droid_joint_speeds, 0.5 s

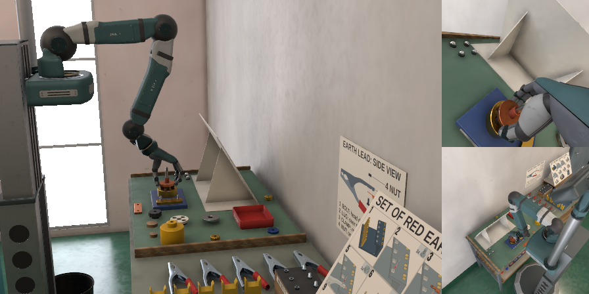R joints -5 77 128 -62 0, 392 46 79, 0 0 -100, 100 9 0, 51, tips 15 13 125, 24 79 126, 6 79 125. Torso joints 903. Base. Camera 236 -1801 685, 18 95 -25, 98 -19 -1

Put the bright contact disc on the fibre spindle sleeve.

[0.00, 0.01, -0.01, 0.00, 0.00, 0.30, 0.000, -0.040, 0.002, 0.002, 0.029, 0.001, 0.000, 0.030, 0.003, 0.000, 0.000, 0.000, 0.000]
